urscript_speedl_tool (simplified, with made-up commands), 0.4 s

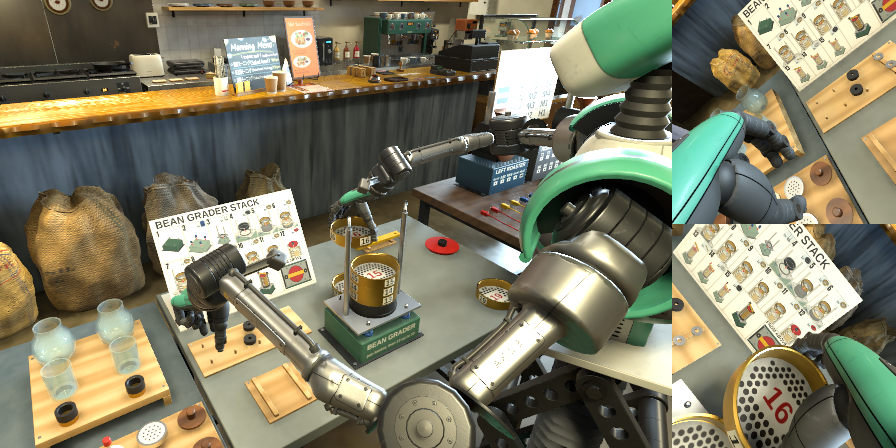R 51 528 993, 3 100 -2, -81 3 59, 96, tips 15 -16 120, 21 113 119, 4 113 120, -12 112 119, -28 110 98. L -205 525 597, 0 100 -1, 57 0 -82, 37, tips 15 -21 125, 24 -73 126, 6 -73 125, -10 -40 66, -21 -39 59. Base. Camera 790, 1 45 89, 100 -1 0

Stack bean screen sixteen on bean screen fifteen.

right: speedl(in_tool([0.067, -0.171, 0.024, 0.00, -0.02, -0.12]), a=5)
right: rq_move(0)
right: set_thumb([0.000, 0.000, 0.000])
right: set_index([0.000, 0.000, 0.000])
right: set_middle([0.000, 0.000, 0.000])
right: set_ring([0.000, 0.000, 0.000])
right: set_little([0.000, 0.000, 0.000])
left: speedl(in_tool([0.000, 0.000, 0.000, 0.00, 0.00, 0.00]), a=5)
left: rq_move(158)
left: set_thumb([0.000, 0.000, 0.000])
left: set_index([0.000, 0.000, 0.000])
left: set_middle([0.000, 0.000, 0.000])
left: set_ring([0.000, 0.000, 0.000])
left: set_little([0.000, 0.000, 0.000])
set_base([0.000, 0.000, 0.000])
